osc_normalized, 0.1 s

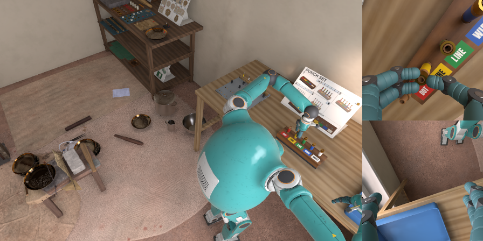R 277 -403 239, 0 0 -100, 0 100 0, 126, tips 0 -75 146, 12 74 147, -12 74 147. L 466 129 105, 15 13 -98, -62 -76 -20, 8, tips 0 14 130, 12 -12 131, -12 -12 130. Base. Camera -531 -545 1306, 22 63 -75, 95 -32 0

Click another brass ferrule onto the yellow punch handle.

[0.000, 0.000, 0.000, 0.000, 0.000, 0.000, -1.00, 0.000, 0.000, 0.000, 0.000, 0.000, 0.000, 0.000, 0.000, 0.000, 0.000, 0.000, 0.000, 0.000, 0.000, 0.000, 1.00, 0.000, 0.000, 0.000, 0.000, 0.000, 0.000, 0.000, 0.000, 0.000, 0.000, 0.000, 0.000]
